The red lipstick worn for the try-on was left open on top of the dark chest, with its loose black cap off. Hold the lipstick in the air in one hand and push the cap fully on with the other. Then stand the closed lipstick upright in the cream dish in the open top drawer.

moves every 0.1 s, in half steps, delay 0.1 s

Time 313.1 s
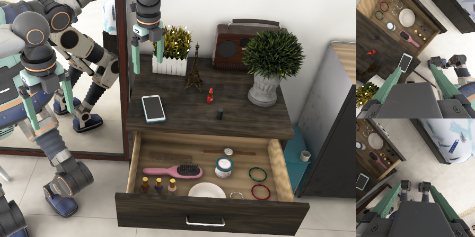C543 R433651405500600500427500432080e370606376 L486659478501600499428500431080e465604547

hold
R500506500 L500506500
R500520500e500518500 L500520500e500518500
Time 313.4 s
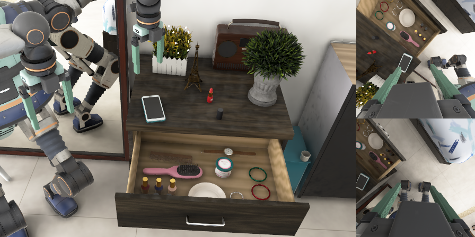C543 R433651405500600500427500432080e370606376 L486659478501600499428500431080e465604547

R500534500e500536500 L500534500e500536500
R500538500e500542502 L500538500e500542500
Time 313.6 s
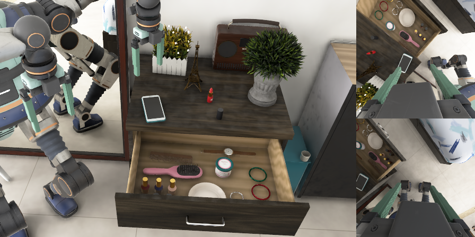C543 R433654405500600500427500432080e370607376 L486663478501600499428500431080e465606547

R500528500e500530502 L500528500e500530500
R500514500e500514500 L500514500e498514500
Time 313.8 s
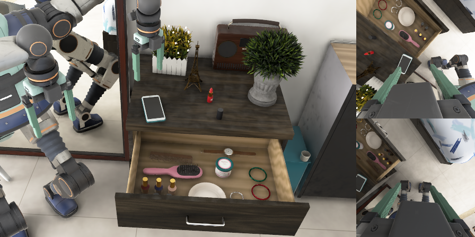C543 R433658405499600500427499432080e370612376 L486667478501600500428500431080e465611547

hold
R500500500 L500500500
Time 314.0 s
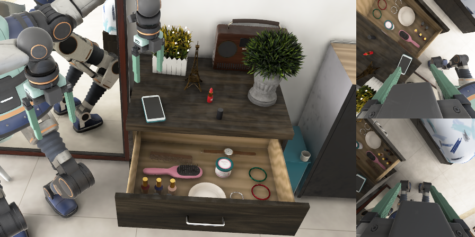C543 R433659405500600500427500432080e370614376 L486667478501600499428500431080e465612547

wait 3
L511504505500494498500
L530508512499482494500
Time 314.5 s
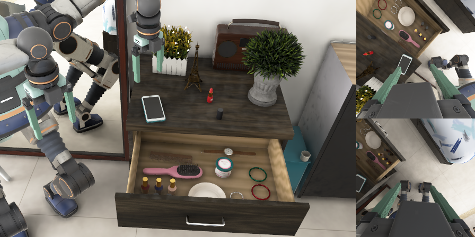C543 R433659405500600500427500432080e370614376 L486667478501600499428500431080e465612547

L550514524497468490500
L567522535496454488500e497526521
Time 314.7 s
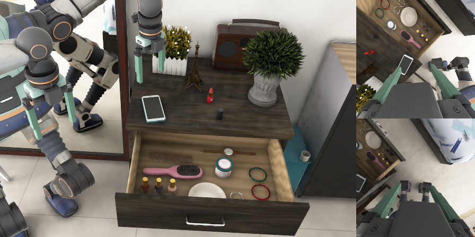C543 R433659405500600500427500432080e370614376 L489668479503600499432501427080e465613548

L583532547498444484500e497530521
L593540560500438482500e499540522
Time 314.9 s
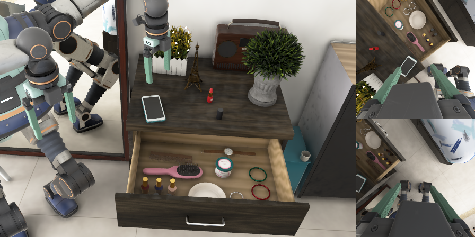C543 R433659405500600500427500432080e370614376 L496671483507600498445502416080e464617550

L596550570499432480500e501550522
L595560576499428478500e501554520
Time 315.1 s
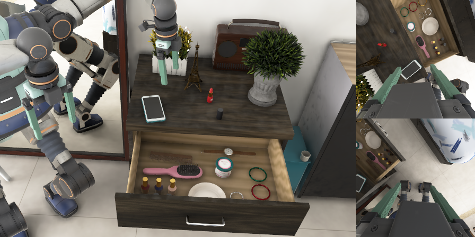C543 R433659405500600500427500432080e370614376 L503673488512599499461504408080e464621552

L587568577501430478500e502552514
L579572574503434477500e505554507
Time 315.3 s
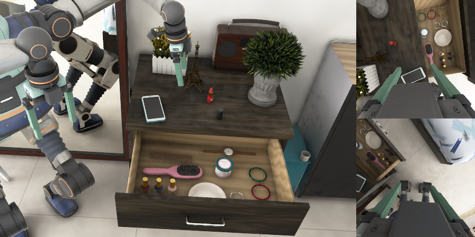C543 R433659405500600500427500432080e370614376 L517681498520598504494505400080e464627555

L570574571505438477500e508554501
L561568560505446477500e510548497
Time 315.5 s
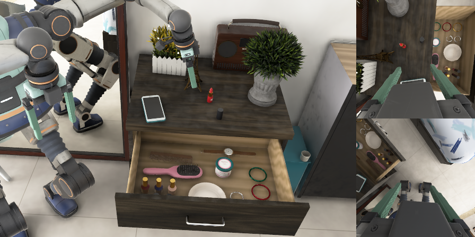C543 R433659405500600500427500432080e370614376 L526689507526596511520505402080e465633555

L551562550507454477500
L542554539507462479500
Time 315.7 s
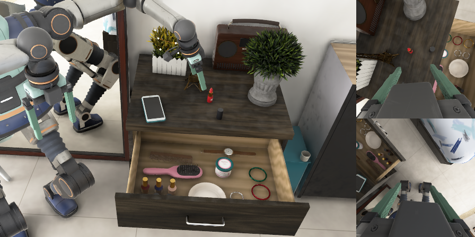C543 R433659405500600500427500432080e370614376 L532697514531593518540505408080e466638555

L532544530505470481500e509532491
L525530519504480483500e507516493
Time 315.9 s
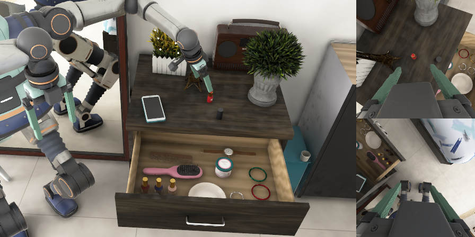C543 R433659405500600500427500432080e370614376 L537703518534590525554503416080e467644554

L517516510502488488500e505510493
L509510505e503508495
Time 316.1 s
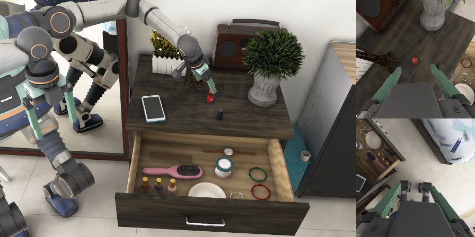C543 R433659405500600500427500432080e370614376 L540706520538588530561501421080e468646553

L502504502502498498500e502504498
hold
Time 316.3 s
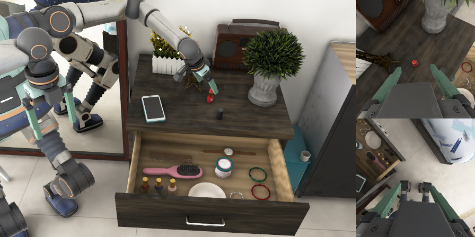C543 R433659405500600500427500432080e370614376 L541707521539587531563500422080e468647552

hold
hold
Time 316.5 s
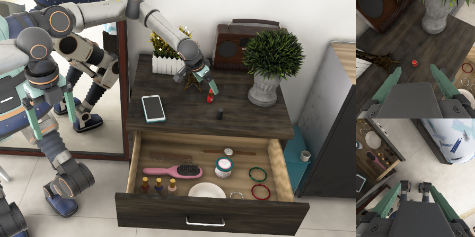C543 R433659405500600500427500432080e370614376 L541708521539586532563500423080e468647552

R506506503499496494472 L505512507500500502460
R513512504500492488500 L510524515
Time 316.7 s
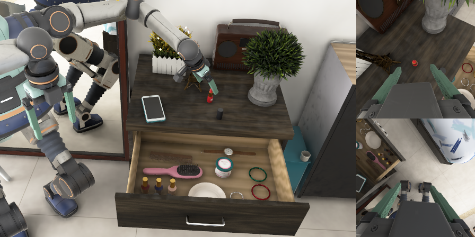C543 R433659405500600500427500432080e370614376 L541708521539586532563500422080e468647552

R519518507500488484500 L515534518
R525524509499484478500 L515538518
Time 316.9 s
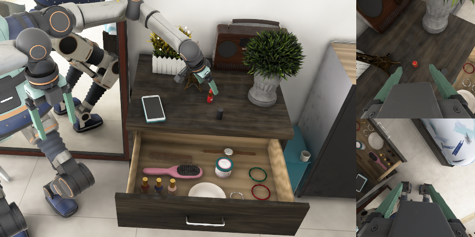C543 R434660406503600500428502430071e370615375 L542709522538587532563500422074e468648552

R530528512498482474500 L514536516
R532528512498482472500 L514530512
